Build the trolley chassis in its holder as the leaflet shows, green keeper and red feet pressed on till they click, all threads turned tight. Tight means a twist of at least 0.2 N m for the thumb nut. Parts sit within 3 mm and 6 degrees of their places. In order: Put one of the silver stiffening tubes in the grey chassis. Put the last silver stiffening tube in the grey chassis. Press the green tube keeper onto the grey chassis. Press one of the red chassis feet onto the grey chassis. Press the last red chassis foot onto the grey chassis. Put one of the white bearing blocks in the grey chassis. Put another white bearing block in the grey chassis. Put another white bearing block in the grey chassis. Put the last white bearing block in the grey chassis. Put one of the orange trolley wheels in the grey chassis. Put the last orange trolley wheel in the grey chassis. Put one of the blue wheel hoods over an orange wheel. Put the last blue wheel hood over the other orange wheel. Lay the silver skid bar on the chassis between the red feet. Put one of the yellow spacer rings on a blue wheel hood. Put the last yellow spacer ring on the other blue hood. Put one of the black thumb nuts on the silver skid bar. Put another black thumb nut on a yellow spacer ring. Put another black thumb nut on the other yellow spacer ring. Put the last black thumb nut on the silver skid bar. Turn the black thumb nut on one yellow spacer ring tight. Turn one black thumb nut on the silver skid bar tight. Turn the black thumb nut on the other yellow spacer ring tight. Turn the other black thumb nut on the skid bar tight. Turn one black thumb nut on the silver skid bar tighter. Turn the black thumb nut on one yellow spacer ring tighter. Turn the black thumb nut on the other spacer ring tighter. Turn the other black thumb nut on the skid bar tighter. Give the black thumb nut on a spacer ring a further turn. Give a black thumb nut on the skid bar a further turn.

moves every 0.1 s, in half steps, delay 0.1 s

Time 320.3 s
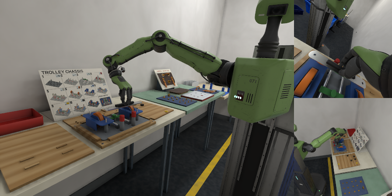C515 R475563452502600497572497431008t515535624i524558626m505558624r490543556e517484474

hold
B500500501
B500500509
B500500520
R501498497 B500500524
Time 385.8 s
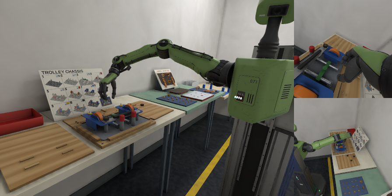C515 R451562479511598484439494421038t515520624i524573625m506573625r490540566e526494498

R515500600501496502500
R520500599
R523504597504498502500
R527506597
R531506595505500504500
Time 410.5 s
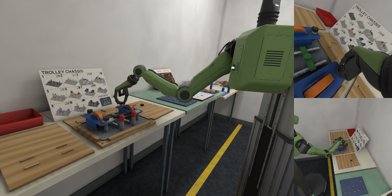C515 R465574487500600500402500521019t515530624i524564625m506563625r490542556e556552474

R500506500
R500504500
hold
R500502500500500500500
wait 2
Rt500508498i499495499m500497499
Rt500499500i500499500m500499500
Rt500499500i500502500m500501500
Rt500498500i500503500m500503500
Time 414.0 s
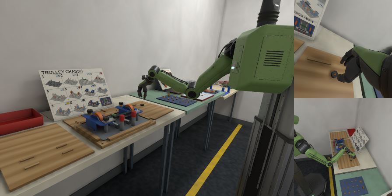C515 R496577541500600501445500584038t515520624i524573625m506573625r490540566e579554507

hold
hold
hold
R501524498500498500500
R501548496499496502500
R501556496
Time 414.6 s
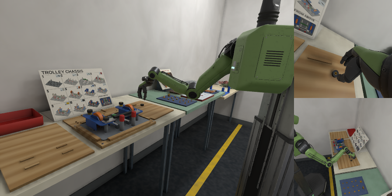C515 R496583541500600501444499583038t515520624i524573625m506573625r490540566e580555506

R501550498500496500500
R500540500500496500500
R500528500500498500500
R500514500
hold
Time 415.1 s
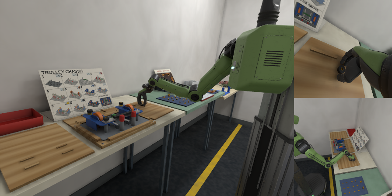C515 R496592541500600500442500581038t515520624i524573625m506573625r490540566e582557504

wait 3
Rt500505500i500495500m500495500
hold
Ri500494500m500495500
Rt500504500i500494500m500495500
Rt500504500i500494500m500495500
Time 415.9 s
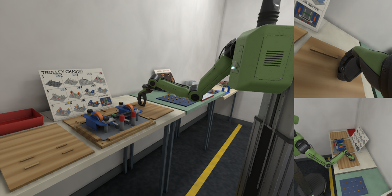C515 R497592541500600500442500581026t515526624i524566626m506567625r490540566e582557504

Rt500504500i500494500m500495500
Rt500499500i499499500m500495500
Rt500504499i499497499m500498499
Rt501511497i499495498m500497498r500500498
Rt502518495i499492497m500495497r500500497
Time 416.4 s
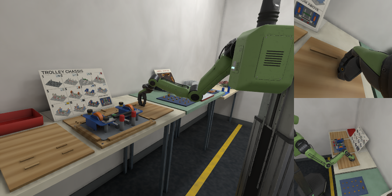C515 R497592541500600500442500581020t515527624i524562625m506563625r490540565e582557504

R501488498t502518495m500493497r500500497
R499464497i499491497r500500497
R498438499502502501500m500492497r500500497
R500420500503504499500r500500497
R499410491503500499500t501516495i498492498r500501497
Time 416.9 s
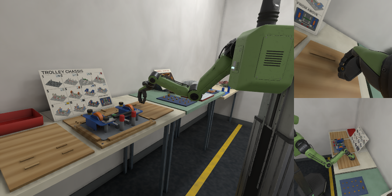C515 R497580541500600501443499582019t515529624i525562625m507563625r490540560e580555506

R495408473501492496500
R492426446501482496500r500501497
R487454419499472496500
R485474405499464496500
R487484400499460496500i498491497r500501499
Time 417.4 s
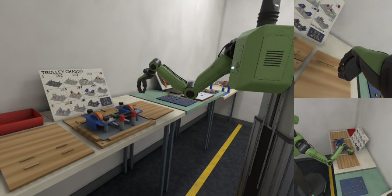C515 R494564527502600503431500572019t515529624i524562626m507564625r490542556e573554501

R488492396499460496500
R489496394497460497500
R491496395496460499500
R494496394498460499500
R495496394497460501500
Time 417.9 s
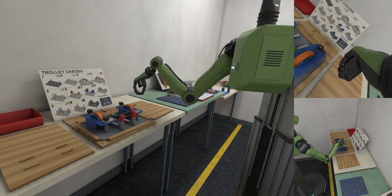C515 R492562500504600503409502541019t515529624i524562625m507563625r490543556e569559483

R495494394496462501500
R497494395495462502500
R498494393496462505500
R501510409496468505500
R501536437497478503500
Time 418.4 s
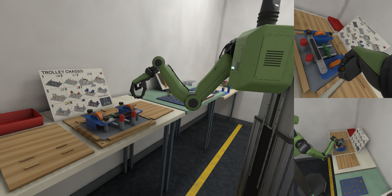C515 R491561470500600501400500503019t515529624i524562625m507563625r490543556e568562463

R500550464497488501500
R499550485
R499534496
R501514498500500500500
hold
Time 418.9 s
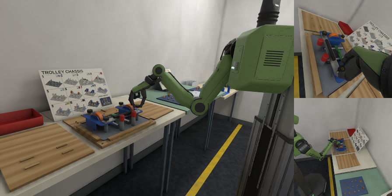C515 R491571465499600500400499497019t515529624i524562625m507563625r490543556e573565459

R500500500
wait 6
R498502499
R498506499501500498500
R500508500
R500508500
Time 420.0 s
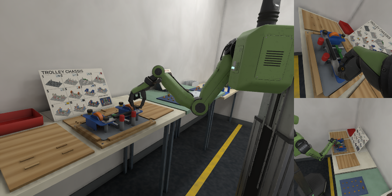C515 R490572465500600500400500497019t515529624i524562625m507563625r490543556e573565459

R500510500
R500508500
R500504500
hold
hold
R500504500
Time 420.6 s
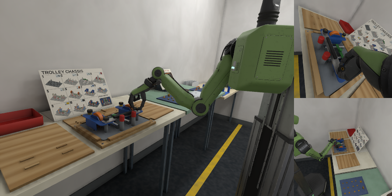C515 R490574465500600500400500497019t515529624i524562625m507563625r490543556e574566459

R500506500
R500504500
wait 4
Rt501508498i499496499m499496499
Rt499500500i500499500m500499500
Rt500499500i500502500m500502500
Rt500498500i500503500m501503500
Rt500497500i500504500m500504500
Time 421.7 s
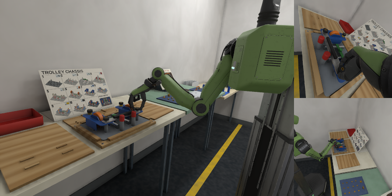C515 R490575465500600500400500497023t515526624i524564625m506565625r490543556e574566459

R500502500t500493500i500510500m500508500r500499502
Rt500494500i500508500r500499505
Rt500497500r500497506
Rr500498506
Rr500499505
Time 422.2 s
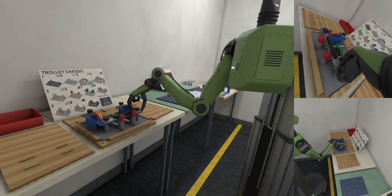C515 R490575465500600500400500497037t515520624i524573626m506573625r490540563e575566459

R500488500
R500466500499500502500
R500456500
R500458500r500500501
R500472500
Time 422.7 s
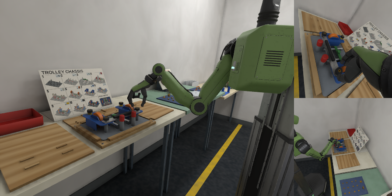C515 R491567465499600500400499497037t515521624i524573626m506573625r490540565e571564459

hold
R500498500
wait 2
Rt505502501i500504500m500501500
Rt529516498i501523499m500513503r500500507
Rt548536486i502548490m500540501r499508533
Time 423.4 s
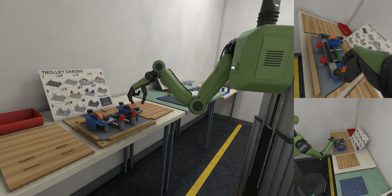C515 R490565465499600500400499497039t525524625i524581626m507577626r490540568e570563459

Rt546554468i502555479m499557492r495549553
Rt519561457i501540477m498557479r494593530
Rt493549463i501522482m498534482r494590498
hold
Rt490511492i500503498m499502498
